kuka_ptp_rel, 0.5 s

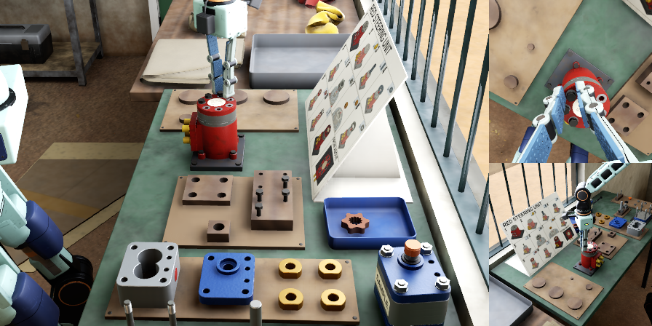R joints -8 30 2 104 -1 46 -24, 505 82 969, 0 0 -100, 57 -82 0, 19. Torso joints 400. Base. Camera 314 -1095 1527, 16 83 -53, 98 -21 -2

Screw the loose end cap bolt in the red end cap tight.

PTP_REL {A1 -1.76, A2 0.13, A3 -2.60, A4 -0.14, A5 2.13, A6 -0.07, A7 9.00}
GRIP(8.1)
